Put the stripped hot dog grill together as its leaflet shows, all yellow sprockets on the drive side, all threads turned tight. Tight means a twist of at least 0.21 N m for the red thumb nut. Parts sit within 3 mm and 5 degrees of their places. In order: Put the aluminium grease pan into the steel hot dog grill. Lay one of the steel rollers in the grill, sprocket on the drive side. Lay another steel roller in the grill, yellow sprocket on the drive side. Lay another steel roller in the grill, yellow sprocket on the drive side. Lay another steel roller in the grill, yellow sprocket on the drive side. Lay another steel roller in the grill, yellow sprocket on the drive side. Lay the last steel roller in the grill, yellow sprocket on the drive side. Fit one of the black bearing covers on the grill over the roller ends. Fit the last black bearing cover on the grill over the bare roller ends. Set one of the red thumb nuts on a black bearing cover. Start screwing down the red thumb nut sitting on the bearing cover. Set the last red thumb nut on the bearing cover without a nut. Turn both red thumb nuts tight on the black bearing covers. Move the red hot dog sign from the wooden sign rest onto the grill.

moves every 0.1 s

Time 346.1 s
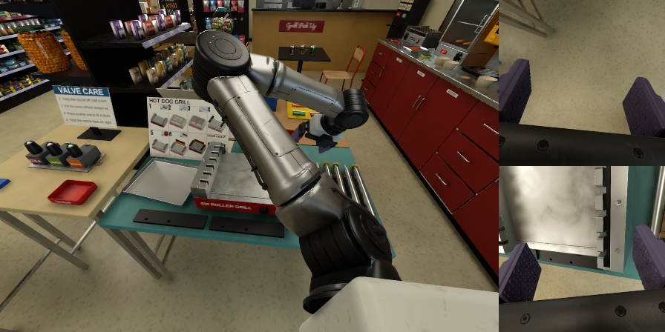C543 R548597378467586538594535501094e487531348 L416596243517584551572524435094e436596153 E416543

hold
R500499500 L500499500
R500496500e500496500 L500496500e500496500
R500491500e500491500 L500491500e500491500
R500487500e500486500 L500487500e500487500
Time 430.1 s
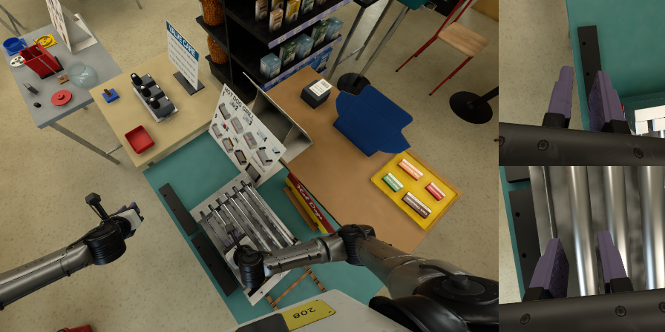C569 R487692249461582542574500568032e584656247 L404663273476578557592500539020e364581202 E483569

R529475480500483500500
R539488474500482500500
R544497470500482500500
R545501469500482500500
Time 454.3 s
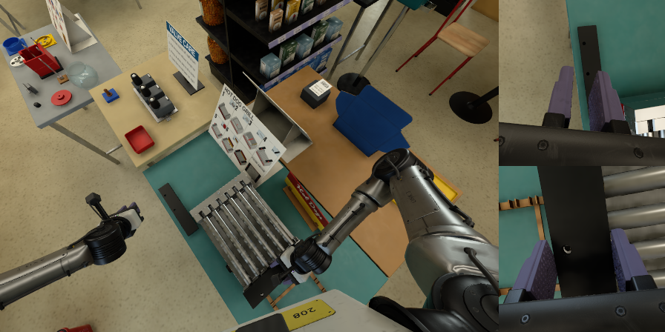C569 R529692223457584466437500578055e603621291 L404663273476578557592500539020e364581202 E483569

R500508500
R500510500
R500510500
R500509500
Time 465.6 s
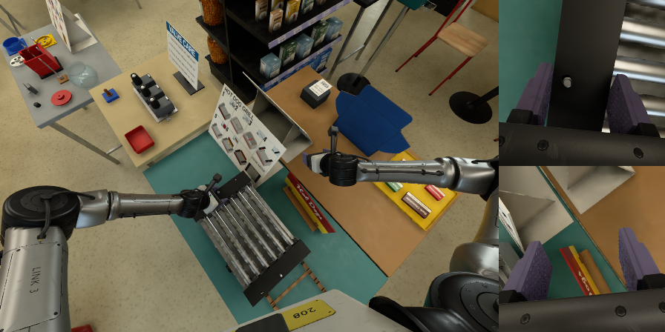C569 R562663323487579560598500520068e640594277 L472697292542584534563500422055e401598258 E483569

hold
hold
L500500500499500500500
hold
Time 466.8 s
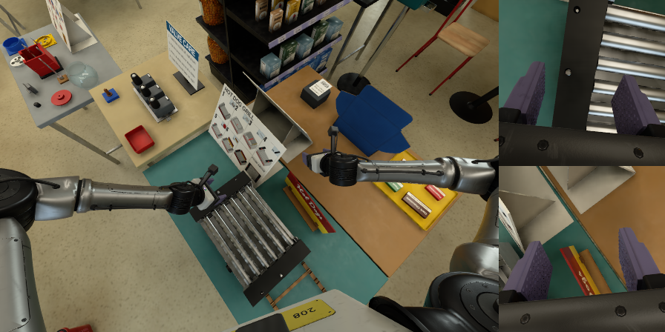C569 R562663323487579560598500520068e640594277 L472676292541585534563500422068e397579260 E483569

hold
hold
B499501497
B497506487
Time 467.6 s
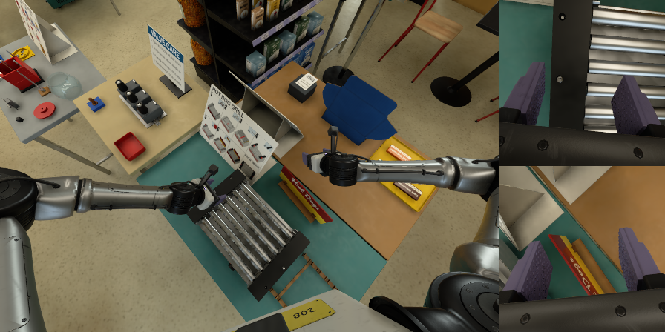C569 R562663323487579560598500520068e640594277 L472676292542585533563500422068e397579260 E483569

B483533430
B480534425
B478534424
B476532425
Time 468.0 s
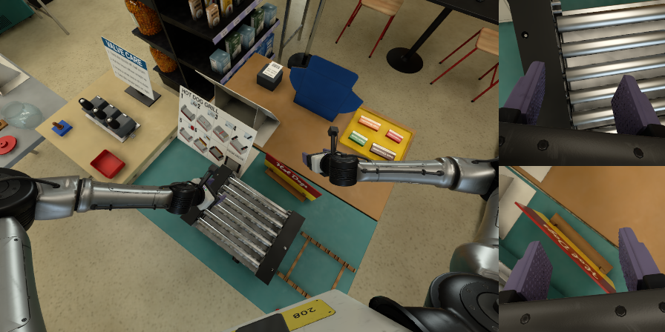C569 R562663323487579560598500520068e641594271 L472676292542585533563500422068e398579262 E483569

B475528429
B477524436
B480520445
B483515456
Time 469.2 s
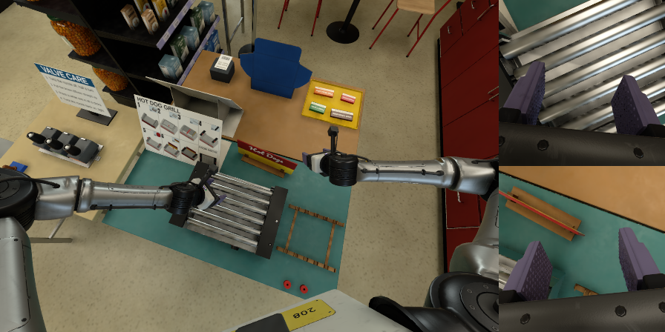C569 R562663323487579560598500520068e640594277 L472676292542585533563500422068e397579260 E483569

L529506465493488502500e505533496
L538508455491485503500e509544495
L536508455491485503500e516541499
L535507457492485503500
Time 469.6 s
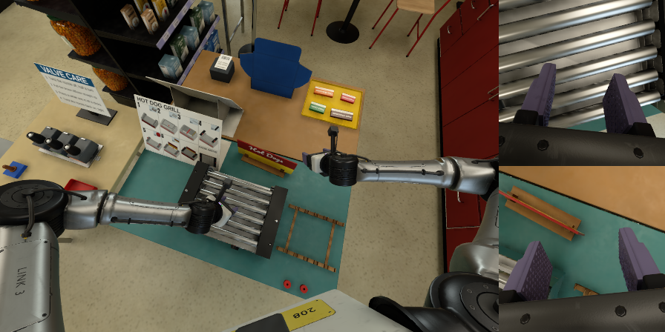C569 R562663323488579560598500520068e640594277 L485679276532590531577494436045e401594260 E483569

L535507457492485502500
L536507456492485502500
L536507456492485503500
L536507457492485503500
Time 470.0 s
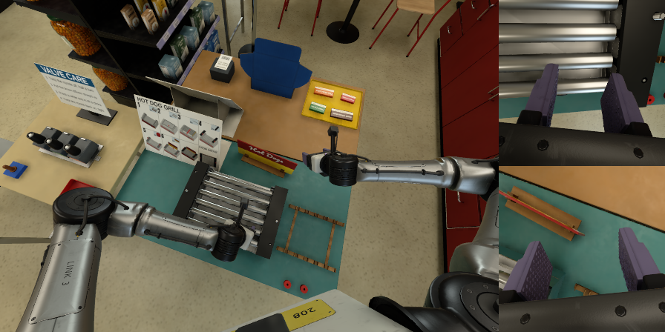C569 R562663323488579560598500520068e640594277 L500682257522594526589491456045e415611260 E483569

L536508456491485503500
L535508456491485503500
L535507456492486503500
L535507456492486502500
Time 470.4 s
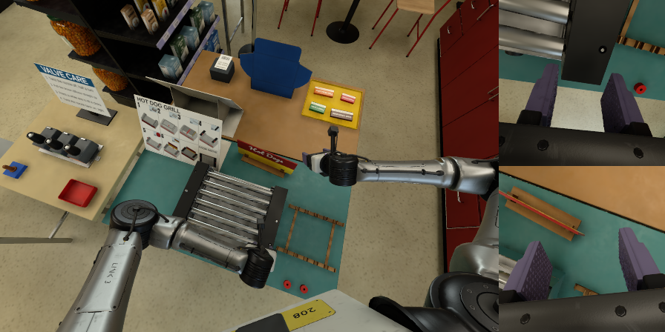C569 R562663323488579560598500520068e640594277 L516685239513598518597491477045e433628256 E483569

L536508456492485502500
L535512457492485503500
L534517458492486503500
L530527462493487503500
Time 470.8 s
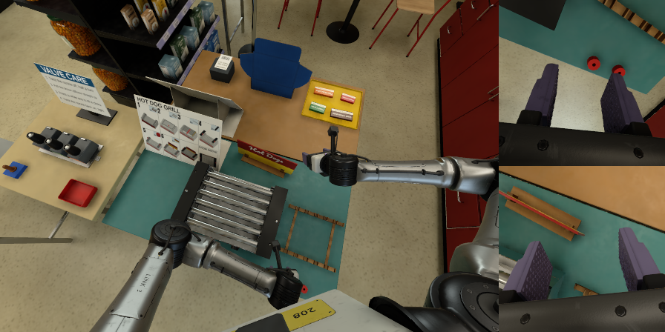C569 R562663323488579560598500520068e640594277 L531690221507599508600493500045e450642244 E483569

L525536467494488503500
L522542471495488503500
L521544474496489503500
L515548482497493502500
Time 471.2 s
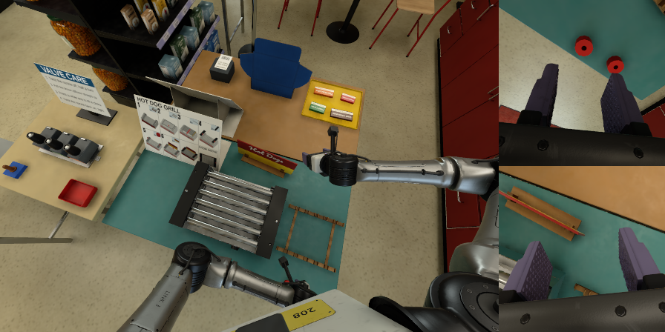C569 R562663323488579560598500520068e640594277 L540705209501600502599498516045e463650230 E483569

L507548491499497501500
L501532498500499500500
L500512499
hold
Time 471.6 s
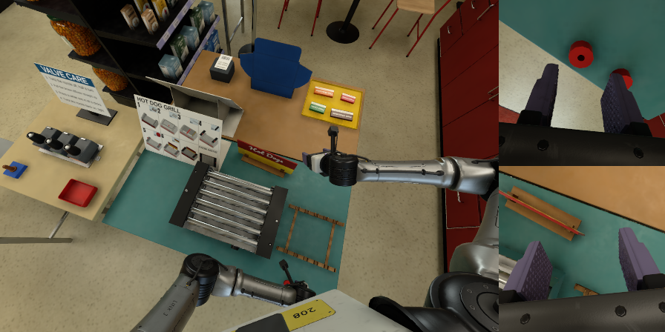C569 R562663323487579560598500520068e640594277 L543721205500600500598500521045e466653224 E483569

hold
L499511501500506500500e500502494
L499522502500512500500e501505488
L499526501500512500500e502506483
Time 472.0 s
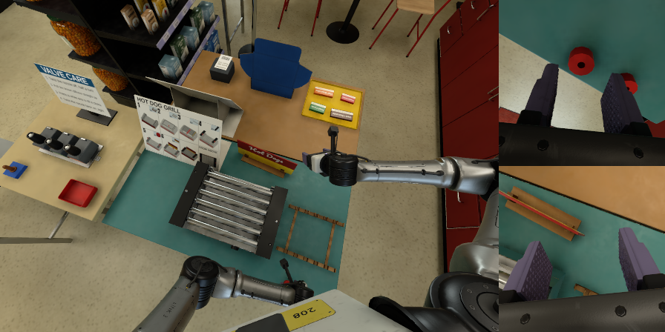C569 R562663323487579560598500520068e640594277 L543725206500600500599500513045e466654221 E483569

L499523500500508500500e502506483
L499520500500504500500e503504487
L499517500500501500460
L500510500500500500460
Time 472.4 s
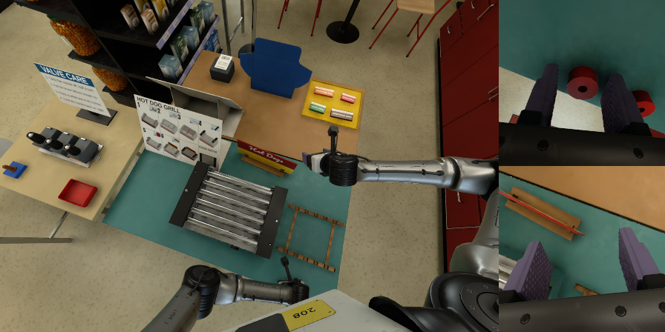C569 R562663323487579560598500520068e640594277 L542734206500600500600500505045e468655216 E483569

L501505500500500500460
hold
L500500500500500500463
hold
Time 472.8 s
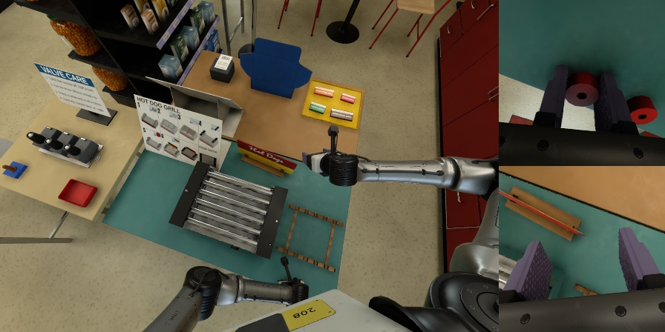C569 R562663323487579560598500520068e640594277 L543735206500600500600500505029e469655215 E483569

hold
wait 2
L497478502
L494455505
L489446510
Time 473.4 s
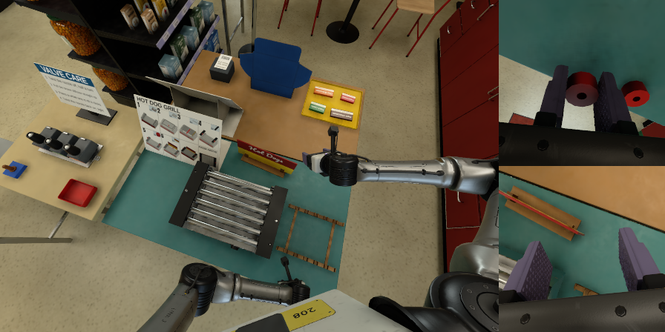C569 R562663323487579560598500520068e640594277 L542729206500600500600500505029e464655219 E483569

L486448513
L484448514
L484448514
L483449515
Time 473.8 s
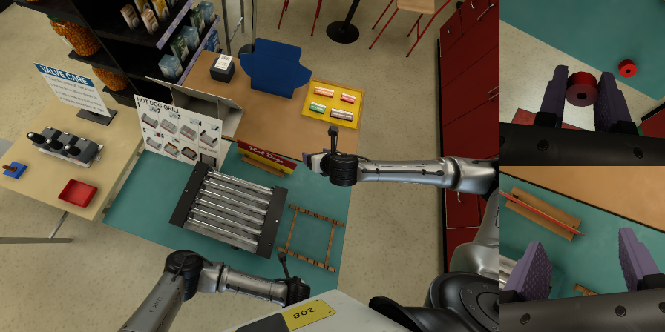C569 R562663323487579560598500520068e640594277 L536707211500600500600500505029e455652227 E483569

L482451516
L475459522
L467470528
L460484534
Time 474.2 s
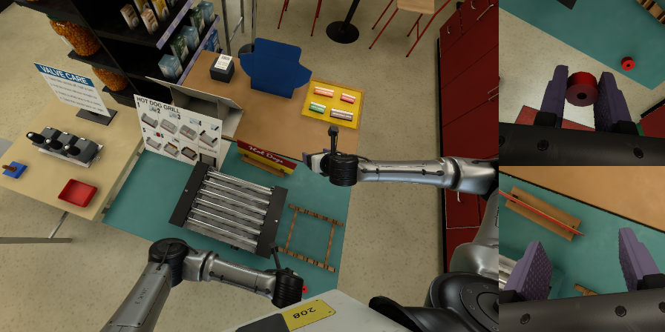C569 R562663323487579560598500520068e640594277 L525687221500600500600500505029e444647235 E483569

L458494537
L458499537
L458500537
L457500537
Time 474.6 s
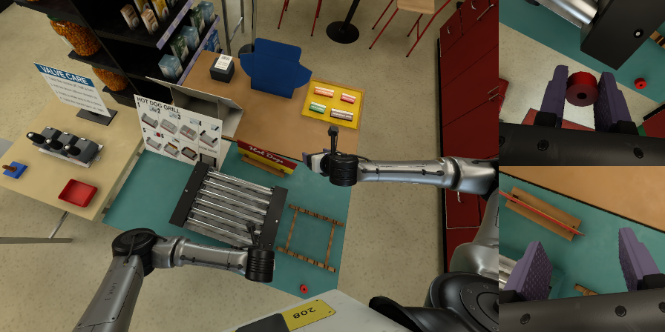C569 R562663323487579560598500520068e640594277 L507685236500600500600500505029e425638241 E483569

L457500537
L457500537
L458500537
L458500537
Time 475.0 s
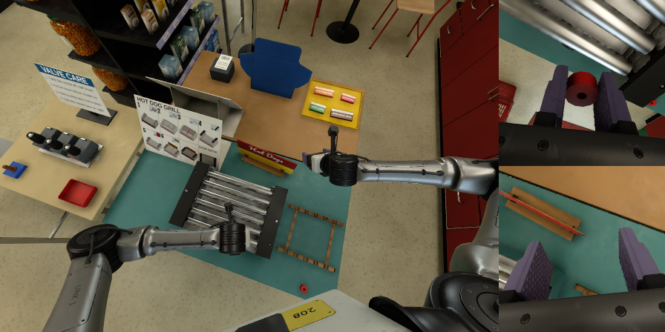C569 R562663323487579560598500520068e640594277 L489685252500600500600500505029e408628242 E483569

L458500536
L458500536
L458500536
L458500537
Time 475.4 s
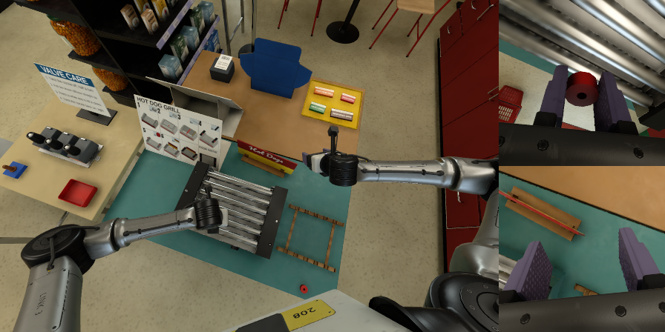C569 R562663323487579560598500520068e640594277 L473685265500600500600500505029e397618240 E483569

L458500537
L458500537
L457500537
L458500536
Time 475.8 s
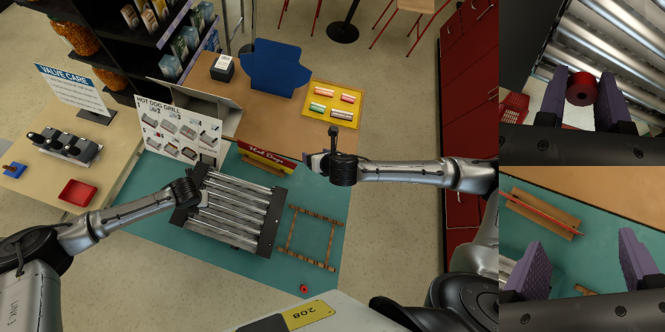C569 R562663323487579560598500520068e640594277 L453685283500600500600500505029e390610239 E483569

L459501535
L466505530
L474510522
L487508511
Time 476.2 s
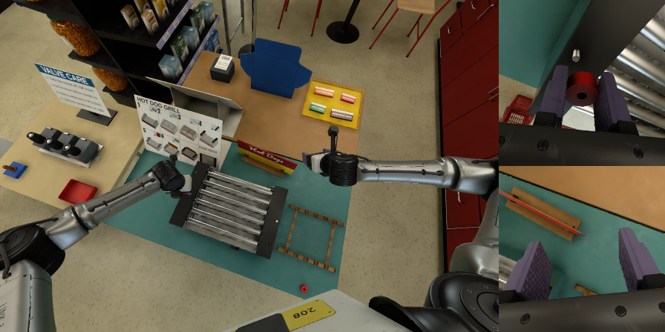C569 R562663323487579560598500520068e640594277 L438687295500600499600500505029e389607240 E483569

L496503504
hold
hold
L500509500
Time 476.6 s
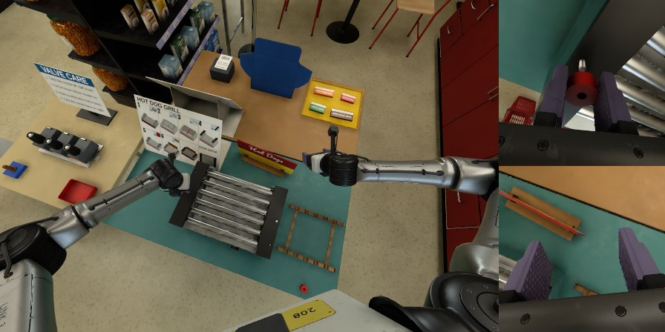C569 R562663323487579560598500520068e640594277 L437688296500600500600500505029e389607240 E483569

L500518500
L501517500
L500510500
L499506500
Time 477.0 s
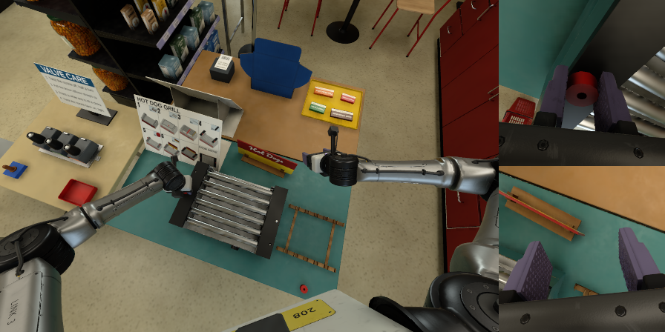C569 R562663323487579560598500520068e640594277 L437694296500600500600500505029e391610240 E483569

L500506500
L500504500
hold
hold
L500502501500500500511
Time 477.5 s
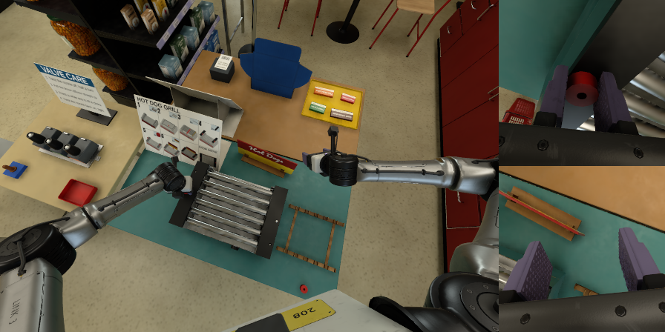C569 R562663323487579560598500520068e640594277 L437695296500600500600500505029e391611240 E483569

hold
hold
hold
hold
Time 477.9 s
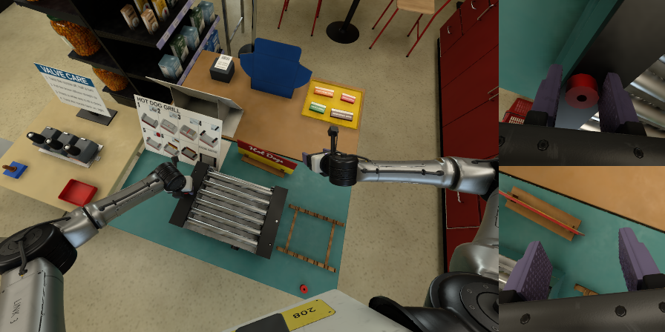C569 R562663323487579560598500520068e640594277 L437696296500600500600500505040e392611240 E483569

L500500500
R499504489499497499477 L499490499
R499512469496493497500 L500474500
R498519453494489495500 L500471500500488500500
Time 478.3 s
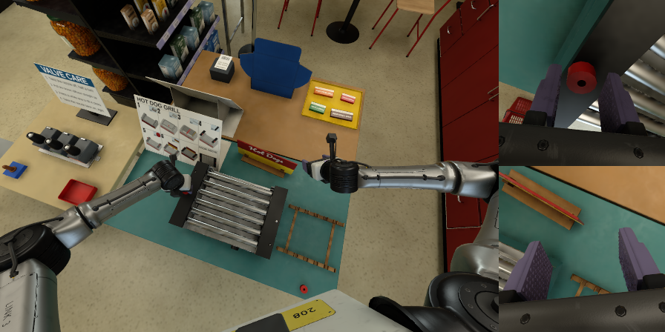C569 R561666314486581556596498527068e641594275 L437689296500600500600500506040e390609240 E483569

R498521449494488494500 L500484500500468500500
R498521449494488494500 L500497499500453500500
R498521449493488494500 L500501499500448500500
R498520449493487495500 L500501500500448500500
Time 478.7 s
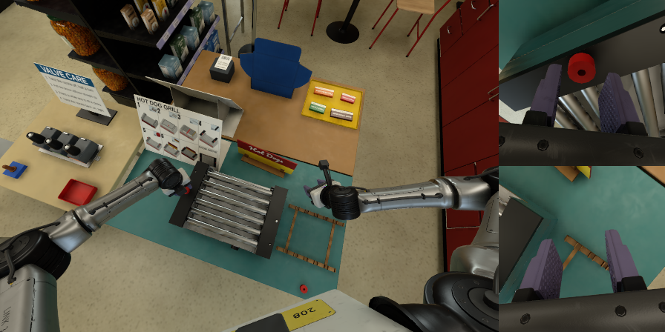C569 R561675293484587546589493544045e641598272 L437687296500600500574500567040e389611237 E483569

R498520449493487495500 L500500500500447500500
R499520449494488494500 L501500500500448500500e502509494
R498520449494488494500 L500500500500448500500
R498521449493488495500 L499500501500447500500
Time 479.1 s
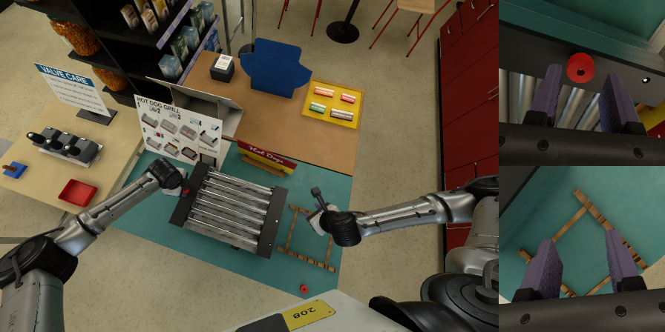C569 R560683271484592535579491561045e640604270 L437687296500600500507500600040e390615234 E483569

R499521449493488495500e491519497 L500501500500447500500
R499520448493488494500 L501501500500448500500
R498520449494488494500 L500500500500448500500
R499520449494488494500 L500500500500448500500
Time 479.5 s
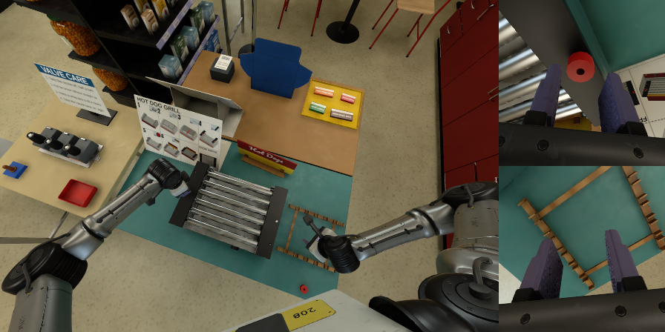C569 R560691252486596525568491573045e636614267 L437687297500600500443500582040e392621231 E483569

R499520449493488495500 L500500499500447500500
R499520449493488495500 L500500500500447500500e505510493
R499520449493487494500 L500500500500448500500
R499519449494487494500 L500500500500448500500
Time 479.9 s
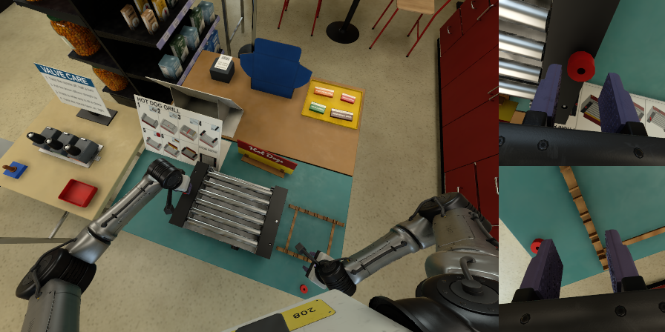C569 R559701227491599512551494586045e629625263 L437687296500600500400500510040e395626228 E483569

R499519449494488494500 L501501500500448500500
R500520449493488494500 L500500500500447500500
R499520449493488494500 L499500500500447500500
R499526459494490496500 L500500500500448500500
